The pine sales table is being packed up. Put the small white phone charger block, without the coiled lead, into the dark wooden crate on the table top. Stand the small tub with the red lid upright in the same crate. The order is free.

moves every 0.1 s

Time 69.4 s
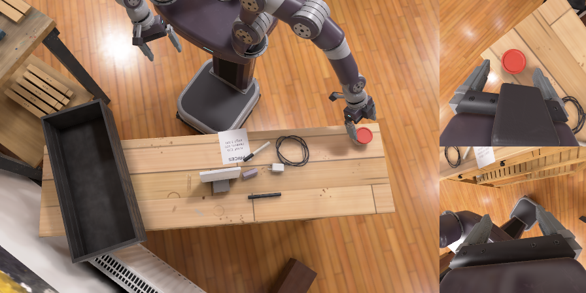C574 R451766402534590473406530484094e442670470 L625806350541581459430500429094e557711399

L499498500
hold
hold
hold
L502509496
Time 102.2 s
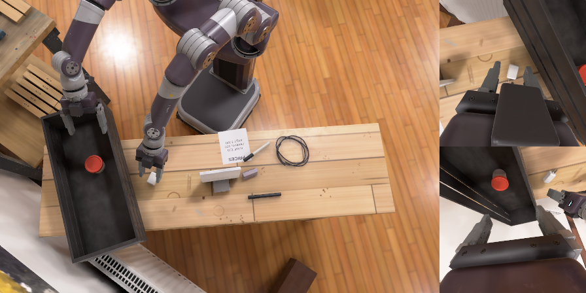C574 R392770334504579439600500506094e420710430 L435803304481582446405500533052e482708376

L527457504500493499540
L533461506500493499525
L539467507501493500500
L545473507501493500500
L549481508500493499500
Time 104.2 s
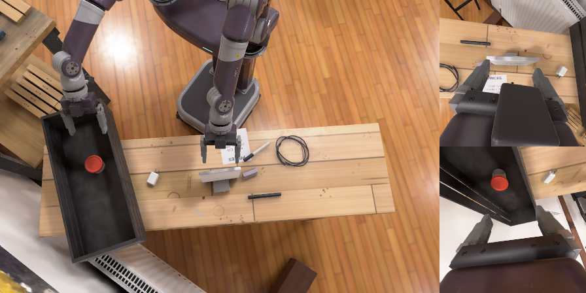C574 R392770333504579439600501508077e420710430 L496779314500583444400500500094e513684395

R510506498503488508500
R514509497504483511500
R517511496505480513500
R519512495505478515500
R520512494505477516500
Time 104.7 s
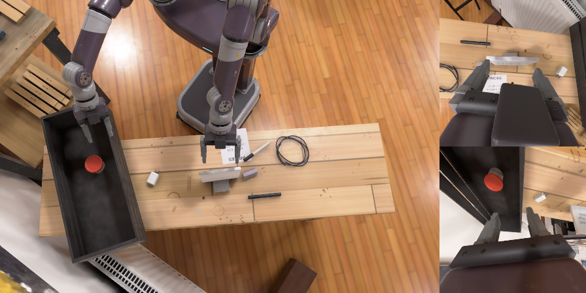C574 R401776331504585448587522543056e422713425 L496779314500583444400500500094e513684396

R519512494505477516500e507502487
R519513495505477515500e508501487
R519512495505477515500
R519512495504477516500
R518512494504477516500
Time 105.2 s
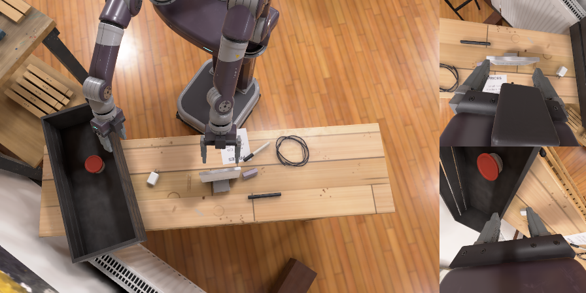C574 R412784327499590456550539578056e427715419 L496779314500583444400500500094e513684395

R518511494504477516500
R518512494503477516500
R518512494503477516500
R518511494503477516500
R518511493503477516500
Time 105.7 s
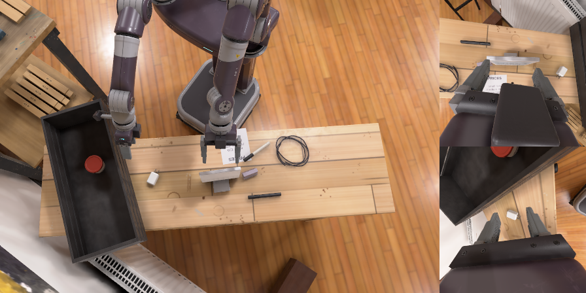C574 R422791324489591459498541591056e434719414 L496779314500583444400500500094e513684395

R518511493502477516500
R517511494502477516500
R517511493502477516500
R517512492502477516500
R516512492501477516500
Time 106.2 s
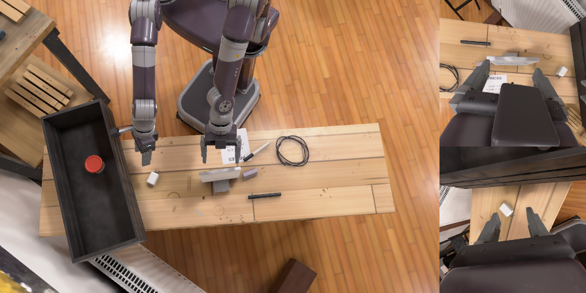C574 R431797320481588456452530582056e441724411 L496779314500583444400500500094e513684395

R516512491501477516500e512515496
R514513491501478516500
R511513491501480515500
R508512491500482513500
R505511491500484511500
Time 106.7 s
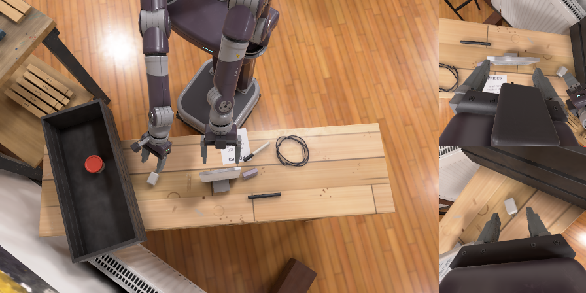C574 R438805314475582448415508553056e446732408 L496779314500583444400500500094e513684395

R501510493500486509500
R499508495500489507500
R499504498499494504500
hold
hold
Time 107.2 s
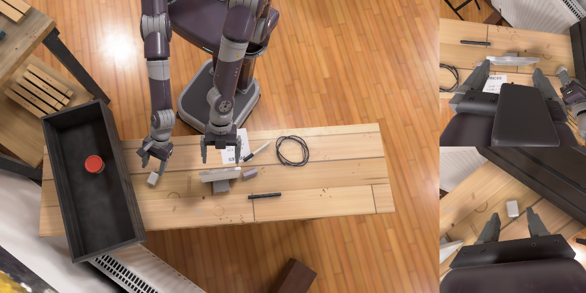C574 R438808311475579444409500540056e447735407 L496779314500583444400500500094e513684395

R500498501500500500500
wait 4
R500499502
hold
hold
hold
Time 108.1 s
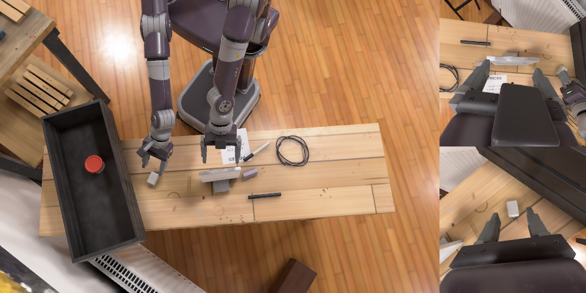C574 R439808311475579444409500540056e447735407 L496779314500583444400500500094e513684395

R496511495499499500500
R493522488499498500500
R492523486
R493519488
R495514491
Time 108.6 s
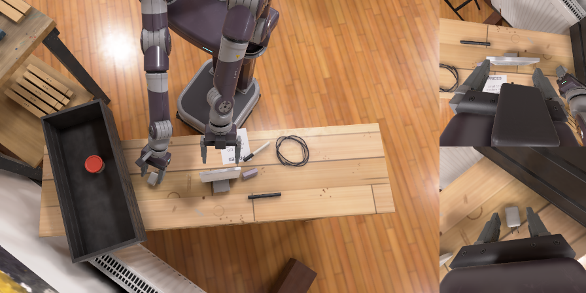C574 R436819305476579444408500539056e445745401 L496779313500583444400500500094e513684395

R497509494
R498504497
hold
hold
hold
R500499502499500500460
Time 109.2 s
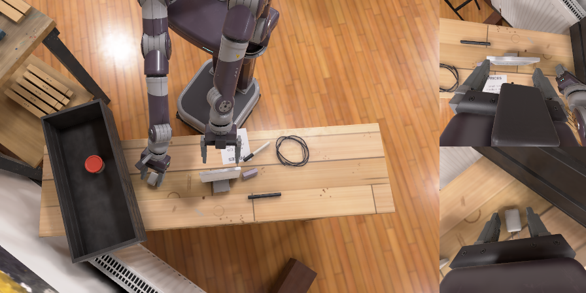C574 R435821303476579443408500539056e445749400 L496779314500583444400500500094e513684396

R500499502500500500460
R500499501500500500460
hold
hold
hold
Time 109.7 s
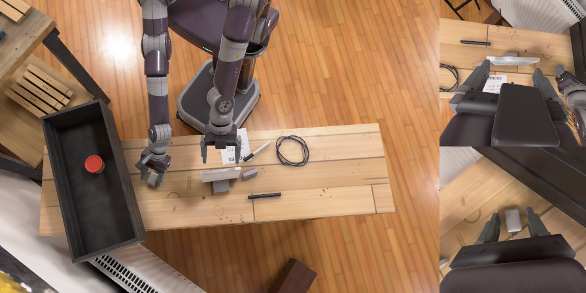C574 R435821303476579443408500539045e445749400 L496779314500583444400500500094e513684395

R500498502500500500460
R500499502500500500490
R500499502500500500490
R499499502500500500490
hold
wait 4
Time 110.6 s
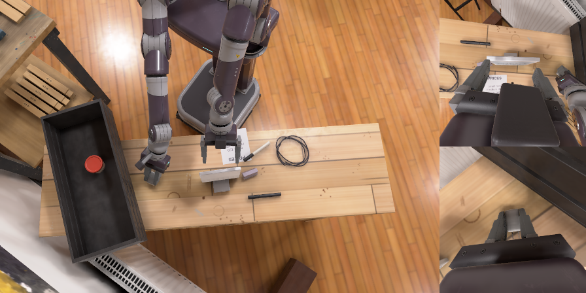C574 R435821303476579443408500539029e445749400 L496779314500583444400500500094e513684395

R500485501
R500469502
R499457502
R497451503
R494446504e499481502 Le498496496
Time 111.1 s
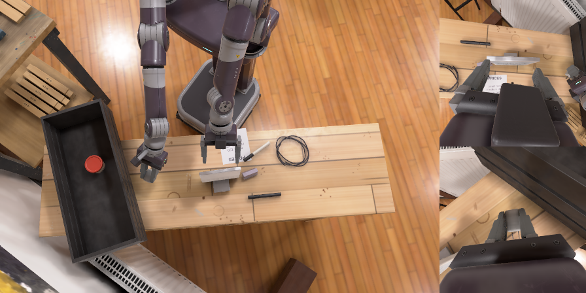C574 R435805303476579443408500539029e444736402 L496779314500583444400500500094e513684396

R491444505
R486446507500502499500
R480447509500505500500
R473452512500507500500
R466457515500507500500
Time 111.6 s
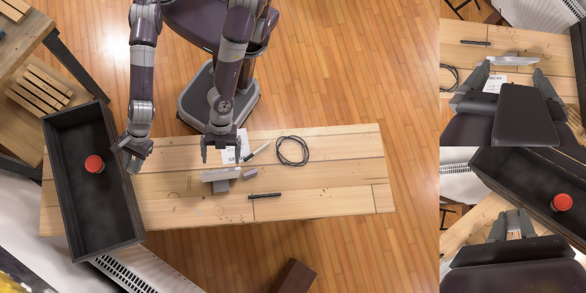C574 R427779306474579444410500543029e441722407 L496779314500583444400500500094e512683395

R459466517500507500500
R452476520501508500500
R449488521501508500500
R449497521500507500500
R449505522500507501500
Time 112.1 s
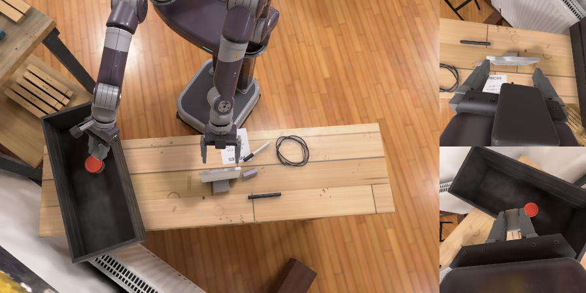C574 R400767315466579449417501556029e430714413 L496779314500583444400500500094e512683395

R450510522500507501500
R452515520500507500500
R455517519499507500500
R461517517500506501500
R467516515500505501500
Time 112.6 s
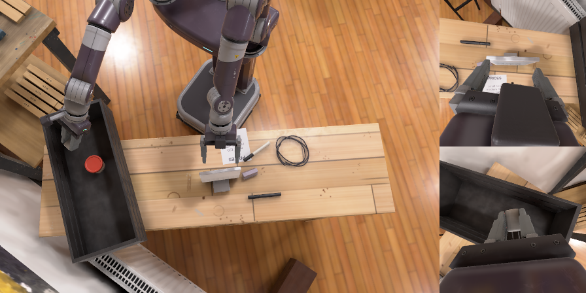C574 R374775324460579454425500566029e420716415 L496779314500583444400500500094e512683395

R473513512500505500500
R478511511500504500500
R487505507
R497501503
hold
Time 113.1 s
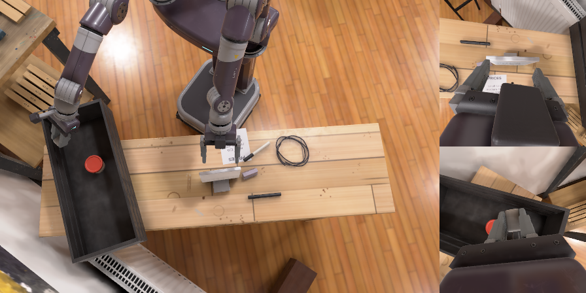C574 R364780328457579456428500570029e416719416 L496779314500583444400500500094e512683395

hold
hold
R500499501
hold
R501499500
R501499500
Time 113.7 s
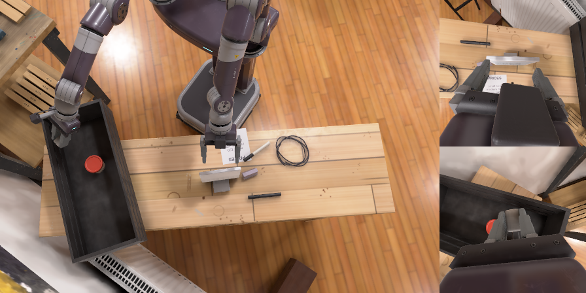C574 R364780328457579456428500570029e416719415 L496779314500583444400500500094e512683395

hold
hold
R500512502
R500527502500501500500
R500537502e497517494
R500541501e497520493
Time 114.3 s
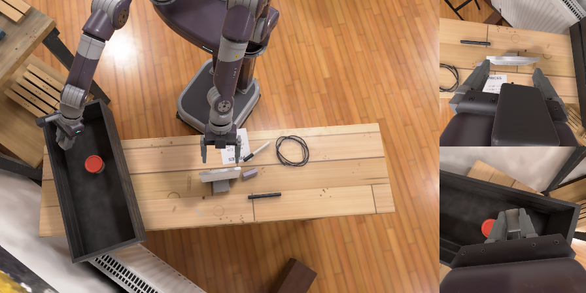C574 R364791328457579457429500570029e415724414 L496779314500583444400500500094e512683395

R500541501
R501538502
R501533502499500501500
R500528501
R500523501
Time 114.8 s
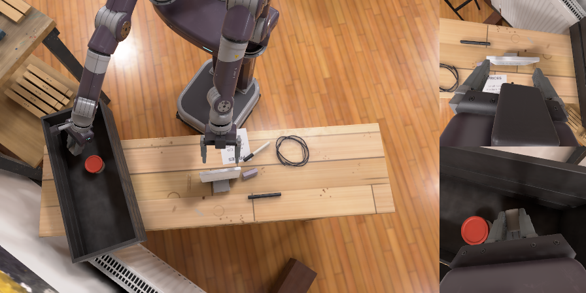C574 R364811328457579456429500570029e414736411 L496779314500583444400500500094e512683395

R500519501
R501514501
R501509501
R501504502
hold
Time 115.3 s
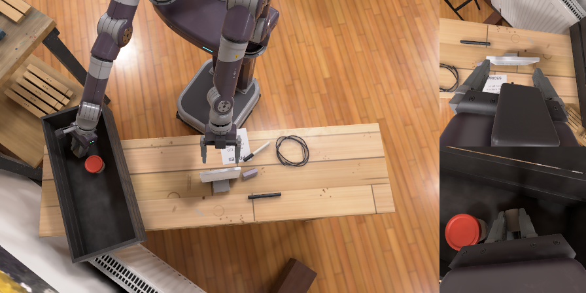C574 R364819328457579456429500570029e413741410 L496779314500583444400500500094e512683395

hold
R500499501
hold
R500499501500500500523
hold
hold
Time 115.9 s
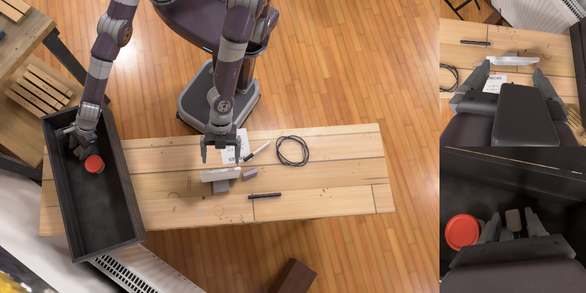C574 R364819328457579456429500570052e413741410 L496779314500583444400500500094e512683395

hold
R501491501
R501478502
R502466504
R503457507
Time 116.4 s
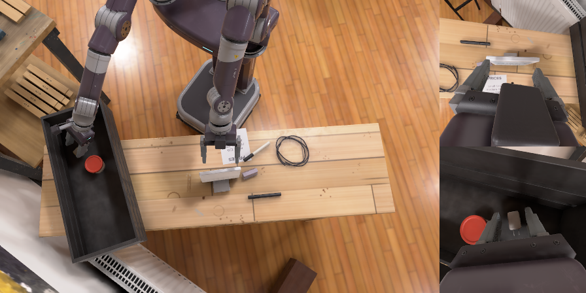C574 R365808329457578456429500570052e414734412 L496779314500583444400500500094e512683395

R506453510
R508452514e508466516
R510454518
R512458522
R513462523501500499540
